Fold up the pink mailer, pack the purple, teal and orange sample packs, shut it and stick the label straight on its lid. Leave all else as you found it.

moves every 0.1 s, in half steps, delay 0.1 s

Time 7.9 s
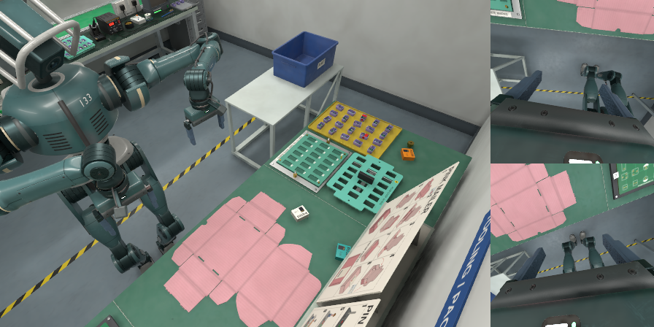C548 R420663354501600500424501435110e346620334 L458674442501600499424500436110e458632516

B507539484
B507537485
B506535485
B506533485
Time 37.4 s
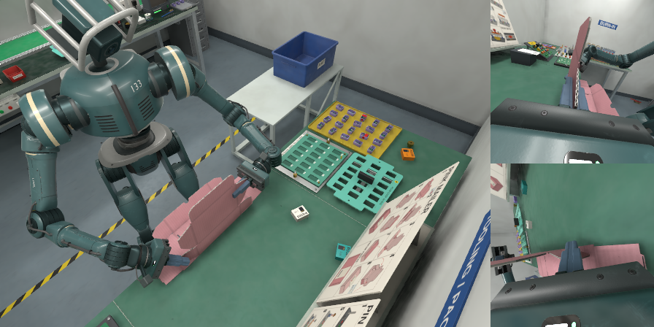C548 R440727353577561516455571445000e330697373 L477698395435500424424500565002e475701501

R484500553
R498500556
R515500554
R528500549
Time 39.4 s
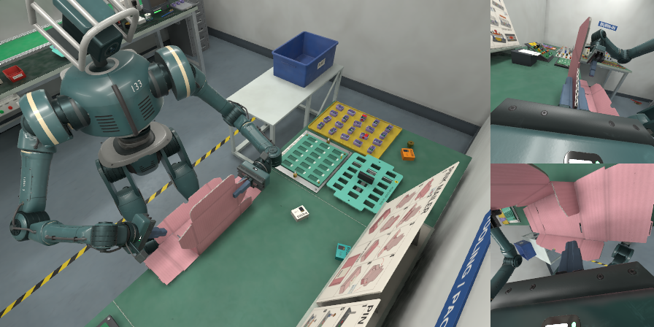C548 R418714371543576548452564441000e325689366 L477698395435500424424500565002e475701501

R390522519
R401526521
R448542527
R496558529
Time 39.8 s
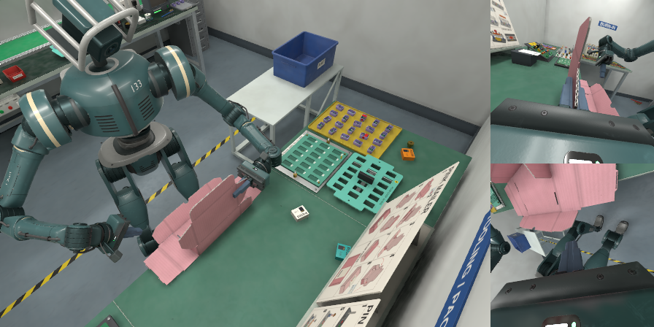C548 R397719375541577549452564440000e305685370 L477698395435500424424500565002e475701501

R530556523
R542546514
R548534503
R552524495
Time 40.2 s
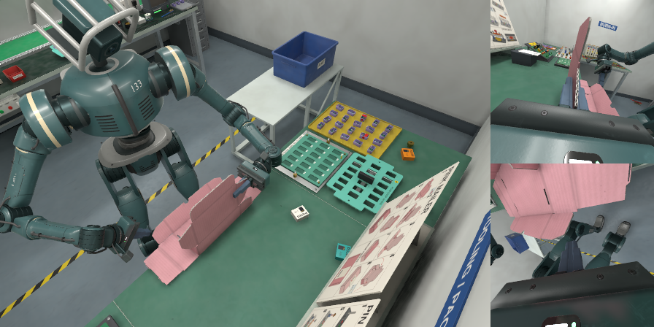C548 R404730380540577550452564440000e310691373 L477698395435500424424500565002e475701501

R544502481
R536480467
R540468470
R546466480
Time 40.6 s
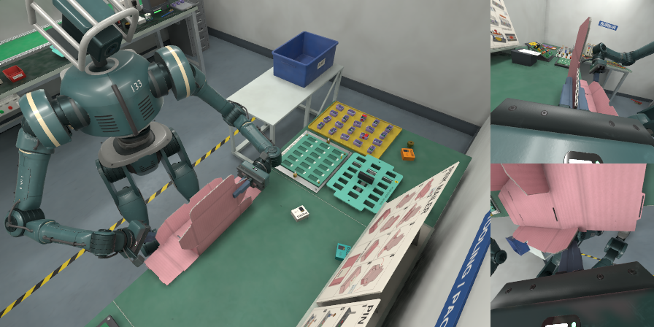C548 R411728375540577550452564440000e316692371 L477698395435500424424500565002e475701501

R552470497 L496520501504502500500
R553478509 L496520501
R550484524
R545492534
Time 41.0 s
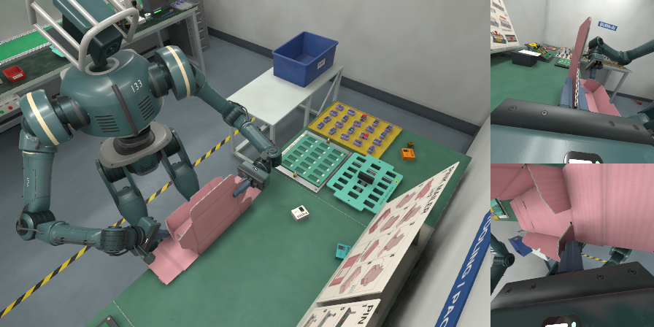C548 R422723376540577550452564440000e327692368 L477698395435499424424500565002e474701501

R537502546
R527512552
R510520554
R498524550
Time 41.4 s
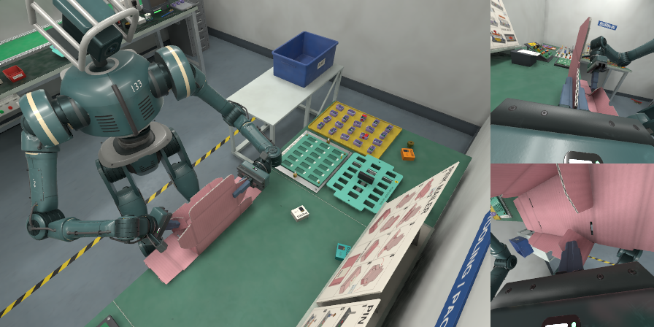C548 R428723385540577550452564440000e333694370 L477698395435500424424500565002e475701501

R495518532
hold
R503502501
hold
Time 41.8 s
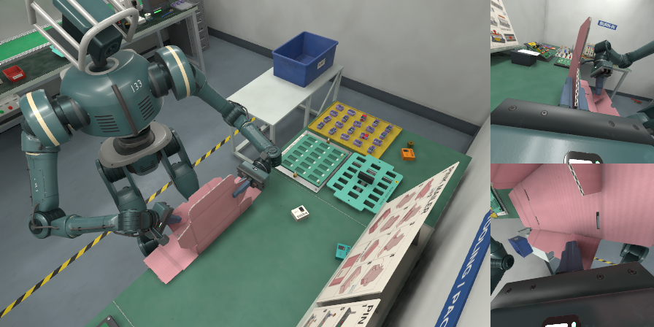C548 R427726391540577550452564440000e331697373 L477698395435500424424500565002e475701501

hold
hold
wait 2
R501502497
hold
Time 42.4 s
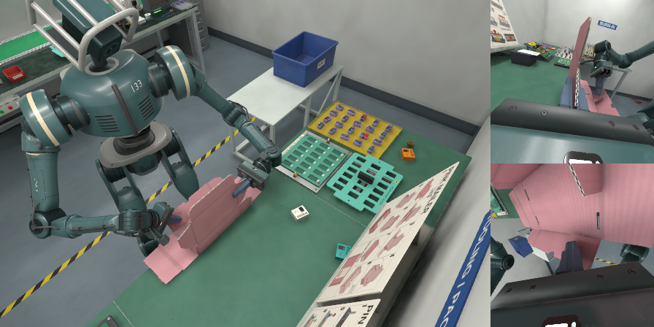C548 R428726391540577550452564440000e332697373 L477698395435500424424500565002e475701501

hold
hold
hold
R512476480
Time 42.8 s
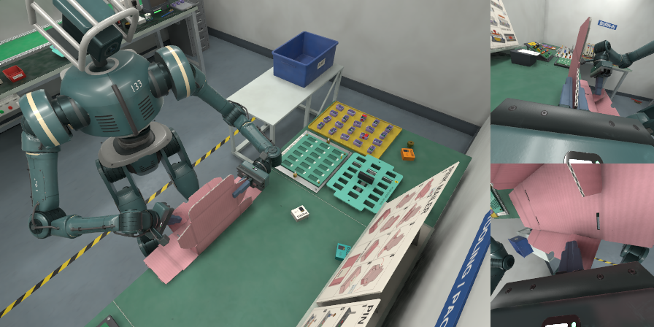C548 R428726391541577550452564440000e332697373 L477698395435500424424500565002e475701501

R521450460
R519438450503504501500
R502446450507510502500
R464460447514522503500
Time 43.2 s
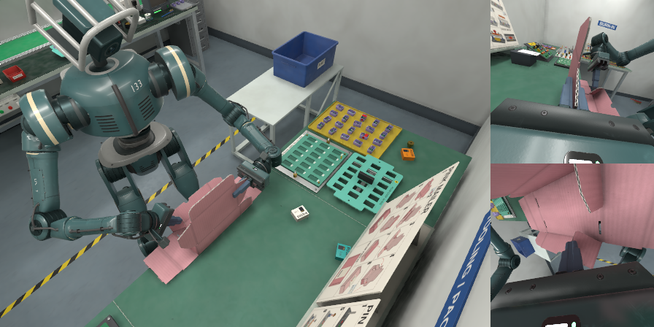C548 R430718384541576550451564441000e336694369 L477698395435500424424500565002e475701501

R430476446521534505540
R418490450526540507540
R431502460528542506540
R450514470528544506540
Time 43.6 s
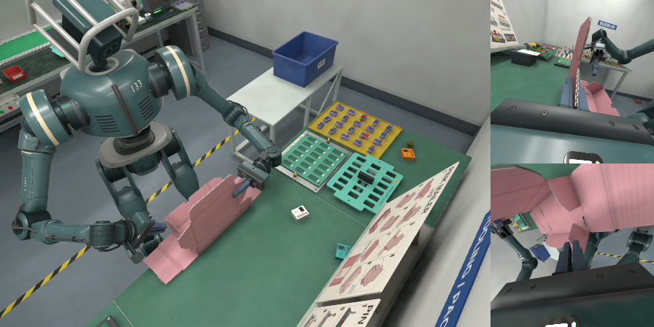C548 R419712373549571550438569463009e322691368 L477698395435500424424500565002e475701501

R459524477529544508540
R465528481529544508540
R465528481528544506540
R465530481528546506540
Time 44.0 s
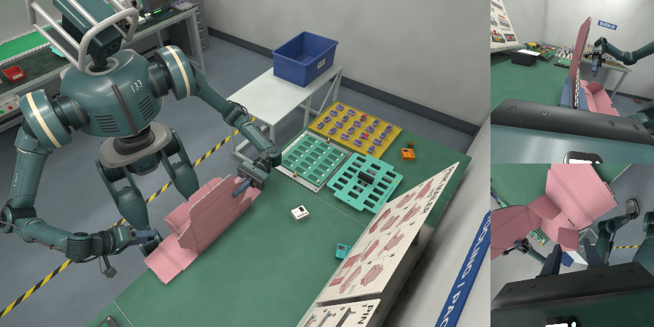C548 R409716368561564547428570499045e308691374 L477698395435500424424500565002e475701501

R464530480528544506540
R464530480529544508532
R464528480529544508500
R464528480526544507500
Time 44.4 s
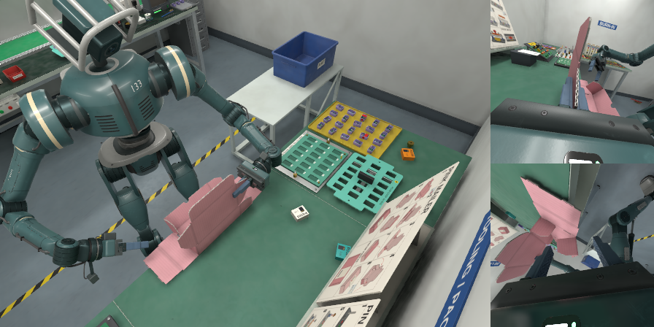C548 R401722364572558537431562537081e297690382 L477698395435500424424500565002e475701501

R464532480526544507500
R469536482524538506500
R477542485519530505500
R489552494512518504500
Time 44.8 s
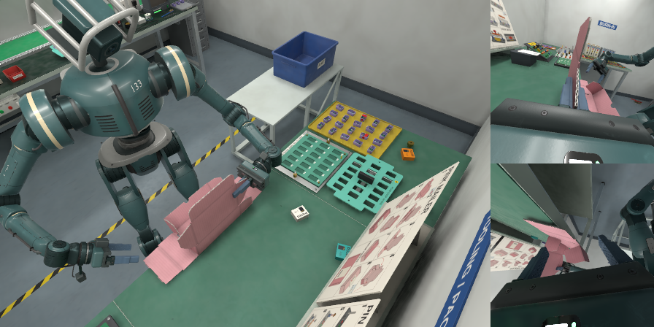C548 R393729359580556524446548569095e289689390 L477698395435500424424500565002e475701501

R501560502
R508564503
R508562503
R505538502
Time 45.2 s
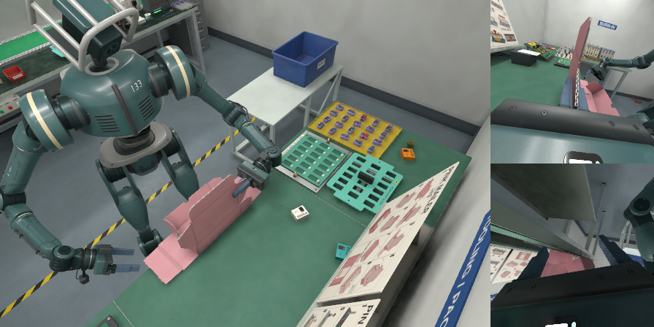C548 R393740359580556522449544574095e291693393 L477698395435500424424500565002e475701501

R503516501
R501502497498500501500
R500500500
hold
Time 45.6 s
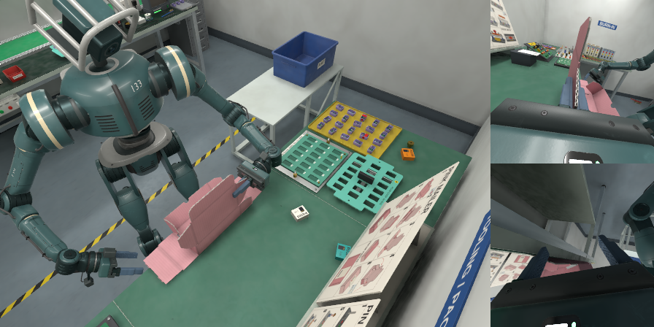C548 R393745359580556521449545574095e293695394 L477698395435500424424500565002e475701501

R501500502
R510500515 L499520503507500506500
R516498530500502500500 L499520503509500507500
R520492535
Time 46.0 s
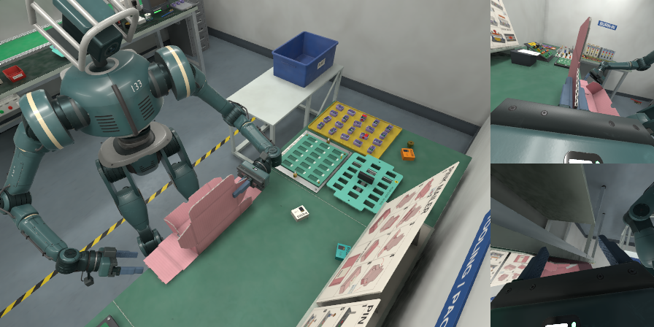C548 R394745361580556521449545573095e293695394 L477698395435500424424500565002e475701501

R518484530 L498520501506500504500
R516468519
R515452511
R518444508
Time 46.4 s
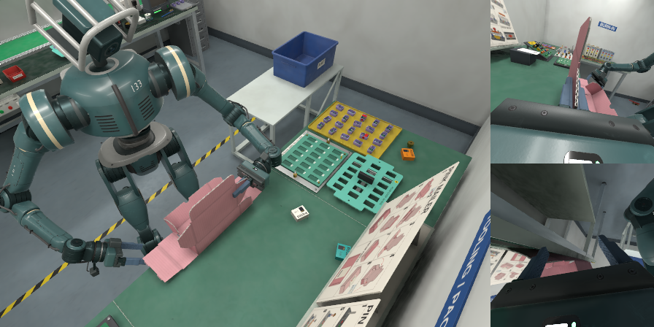C548 R397741367580556520450545574095e291694396 L477698395435500424424498565002e475701502

R521446509
R525448510
R530452512
R534456517
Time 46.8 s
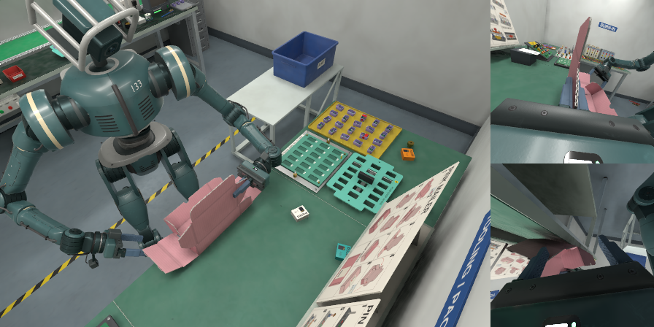C548 R401730369580556520450545574095e291692392 L477698395435500424424498565002e475701502

R537462524
R538470532
R540480536
R542490535
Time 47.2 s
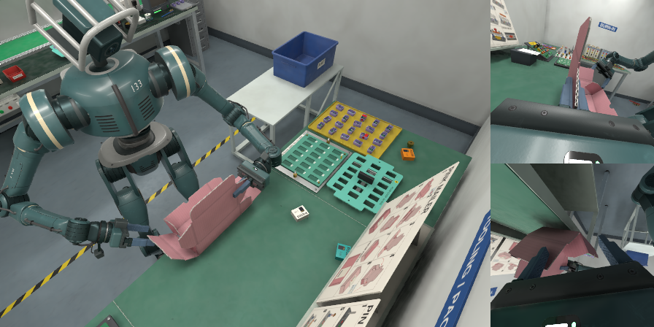C548 R408722374580556520450545574095e294694390 L477698395435500424424498565002e475701502

R543496533e532522500
R542504526
R541508518
R537508503
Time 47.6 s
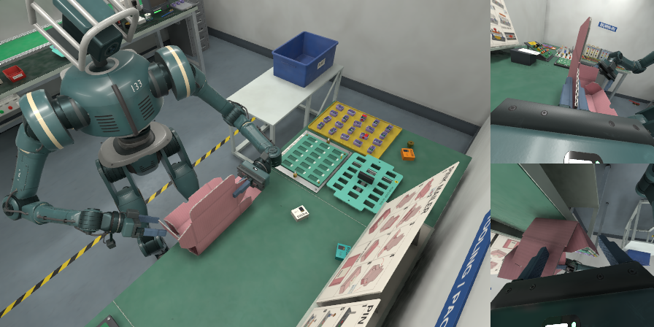C548 R417720380580556520450545574095e301698391 L477698395435500424424498565002e475701502

R534504489
R533500481
R531498481
R531498481
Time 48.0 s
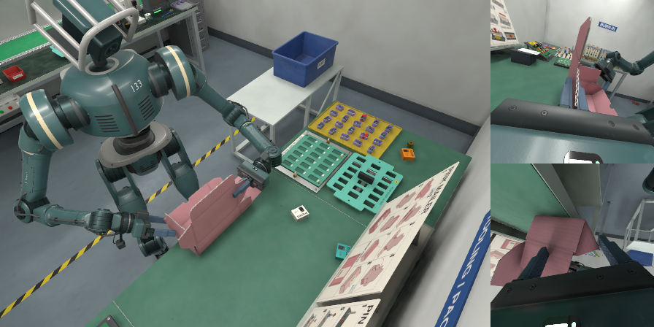C548 R424721379580556520450545574095e308702390 L477698395435500424424498565002e475701502

R531498481
R521500488
R510500494
hold
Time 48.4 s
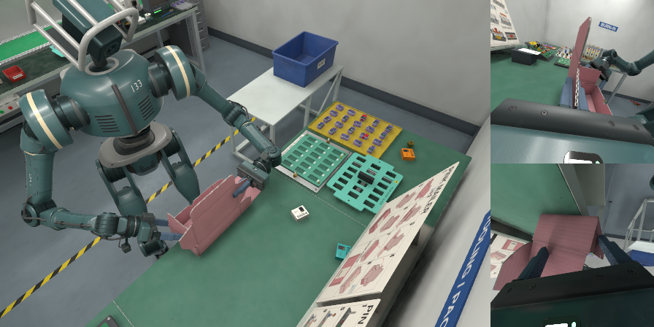C548 R429720376580556521450545574096e314703387 L477698395435500424424498564002e475701502

hold
R511494511
R519488521
R524486527
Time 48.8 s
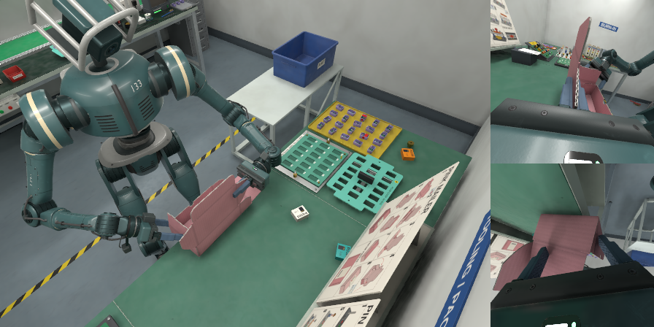C548 R430720377580556521450545574096e315703387 L477698395436500424424498564002e475701502

R526492528
R528498534
R528508532
R522520530
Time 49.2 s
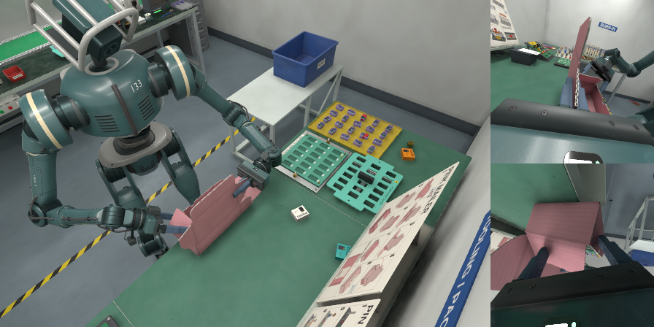C548 R434718382580556520450545574096e319705389 L477698395435500424424498565002e475701502

R514530525498498501500
R499530513485488506500
R484528502468478510500
R473526496456472515500
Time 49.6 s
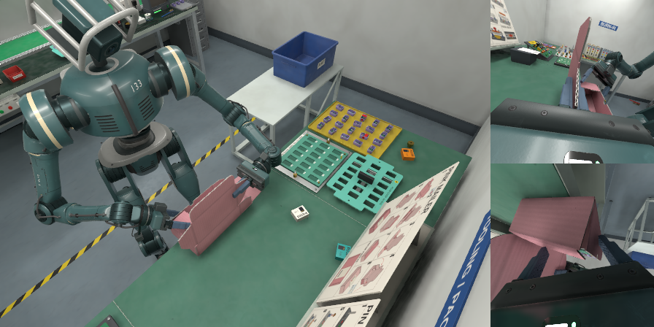C548 R436722386579559520446550568095e320706389 L477698395435501424424498565002e475701502

R470522495453470516500
R476516488451468517500
R483510483449468518500
R486508480451468517500
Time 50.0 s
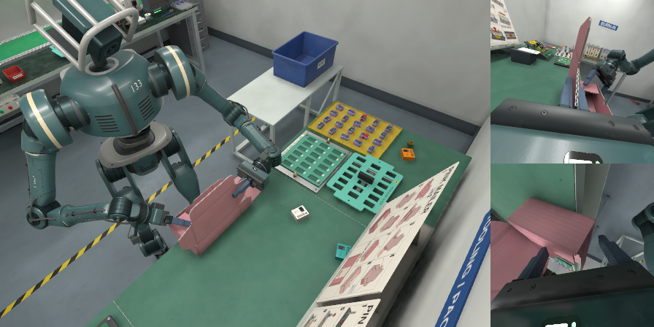C548 R431725385570570514431561539096e319703384 L477698395435501424424498565002e475701502

R488504481451468517500
R488502481451468517500
R490502480450468515500e514478464
R494502479450470515500
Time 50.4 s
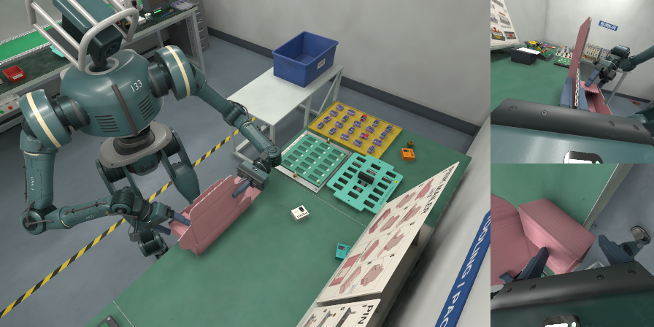C548 R429726381560580501420560499096e322699377 L477698395435501424424498565002e475701502

R498498477450470515500
R503492475451470517500
R510490475453468516460
R513490473452470514460
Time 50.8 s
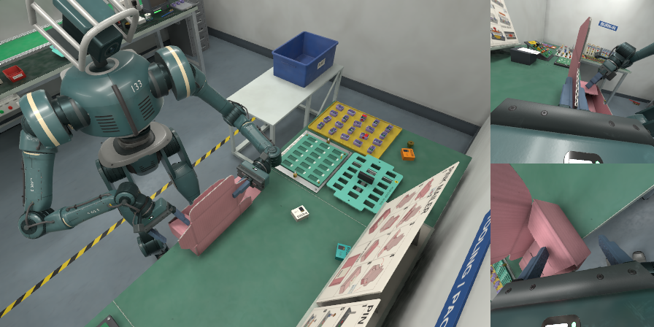C548 R428725377554583483419544461095e326695371 L477698395435501424424498565002e475701502

R516490475452472514460
R522494479458476514463
R530496482464478512500
R534498487468480510500
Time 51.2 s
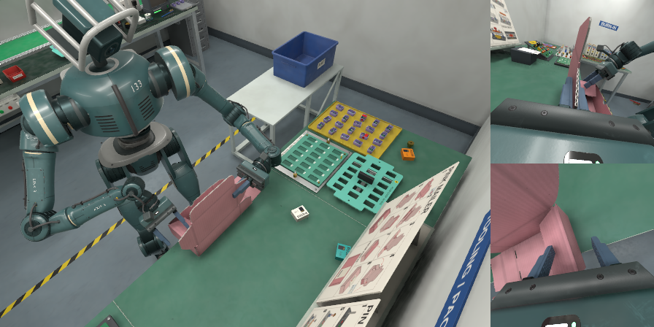C548 R431722372551579467428519434066e333692367 L477698395435501424424498565002e475701502

R532500488469482510500e539488489
R526508490481490507500
R520518490
R516524492
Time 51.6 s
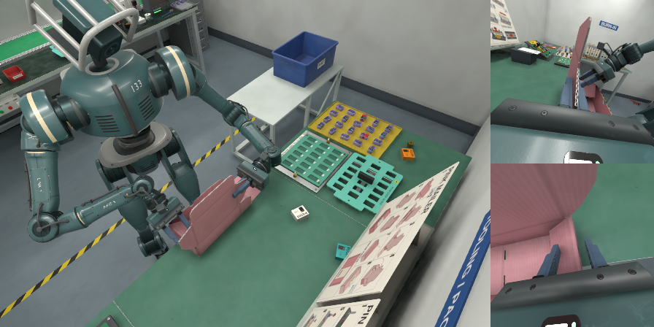C548 R438721370552574457436500423047e340690365 L477698395435501424424498565002e475701502

R515522494
R511516496500500500500 L500518504
hold
hold
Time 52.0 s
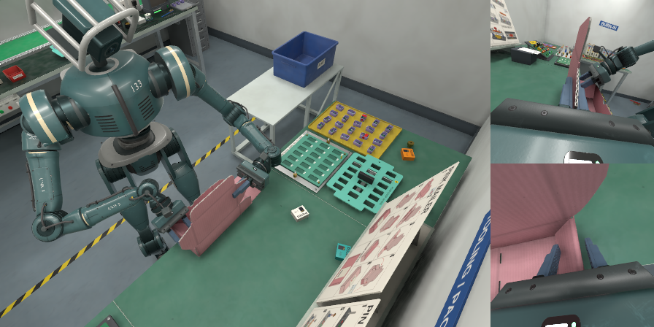C548 R440725369552574457436500423047e342691366 L477698395435501424424498565002e475701502

hold
R503508492503500501494
R505510485
R507510478500498500494
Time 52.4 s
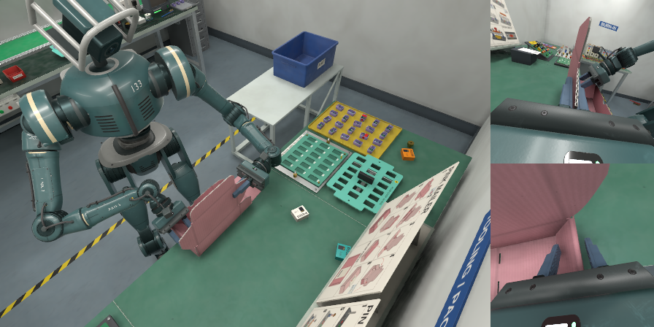C548 R441726369552574458437500423042e342691366 L477698395435500424424498565002e475701502

R505510481
R505506485500500500494
R503500492
R502496495500502500494
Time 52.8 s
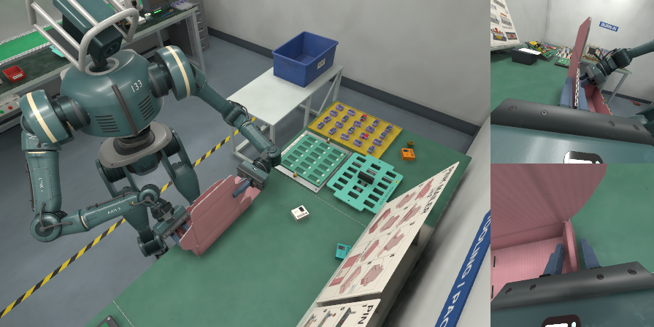C548 R442727366552575459438500422031e341690365 L477698395436500423423498564002e474701502

R500496496
R497494493498502501494
hold
R496496491498502501494
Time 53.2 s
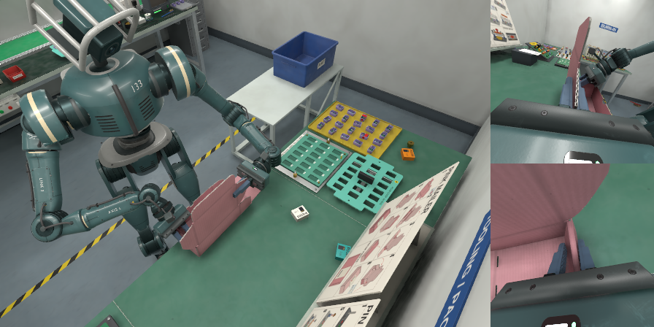C548 R442726366552575459438501422022e342690365 L477698395436499423423498564002e474701502

hold
R496496491
R499494492498502501494
R499490492
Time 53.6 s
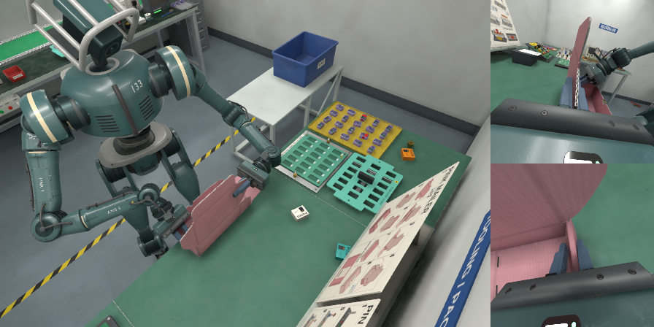C548 R442726366552575459438501422019e342690365 L477698395436499423423497564002e474701502

R500490494498500501494
hold
R500492496497500499495
hold
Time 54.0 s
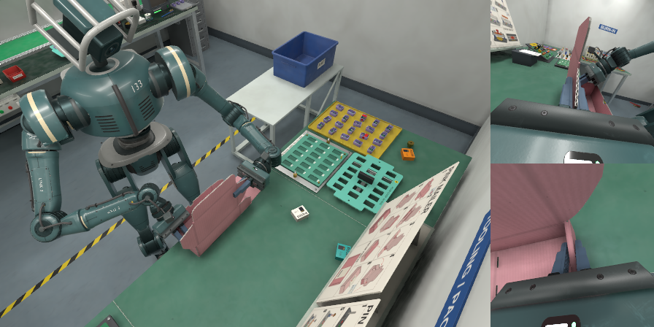C548 R442725365552575459438500422012e341690365 L477698395436498423423497564002e474701502

R502494499499500498497
R502496499
R502508499
R502522499
